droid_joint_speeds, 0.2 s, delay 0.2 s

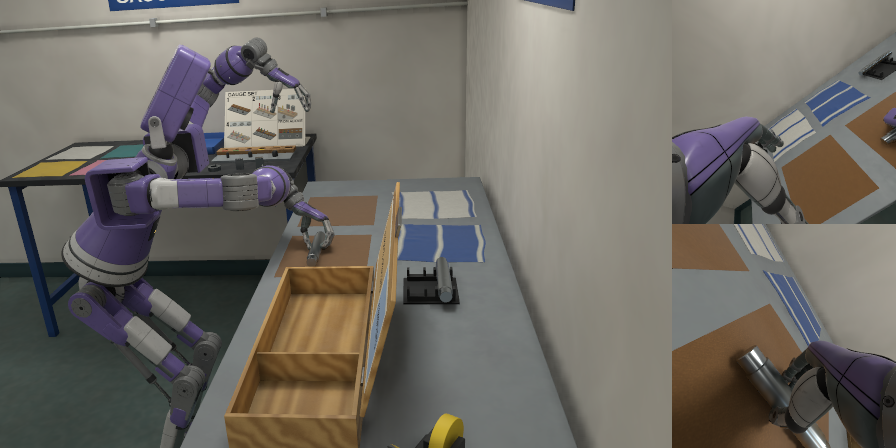R joints 123 10 -104 97 -129 92 -100, 542 12 880, 3 -36 -93, 100 7 0, 28, tips 16 26 125, 21 69 126, 4 69 125, -12 65 120. L joints 33 116 35 101 110 -84 25, 430 354 1234, 0 0 -100, -100 0 0, 96, tips 15 12 123, 21 -106 124, 4 -106 125, -13 -107 122. Torso joints 366. Base. Camera 832 -1696 1628, -12 92 -37, 99 11 -6

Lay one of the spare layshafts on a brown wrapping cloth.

[0.00, 0.00, 0.00, 0.00, 0.00, 0.00, 0.00, 0.70, 0.010, -0.085, 0.025, 0.001, 0.058, 0.015, 0.000, 0.023, 0.003, -0.002, 0.017, 0.002, 0.00, 0.00, 0.00, 0.00, 0.00, 0.00, 0.00, 0.00, 0.000, 0.000, 0.000, 0.000, 0.000, 0.000, 0.000, 0.000, 0.000, 0.000, 0.000, 0.000, 0.000, 0.000, 0.000, 0.00]
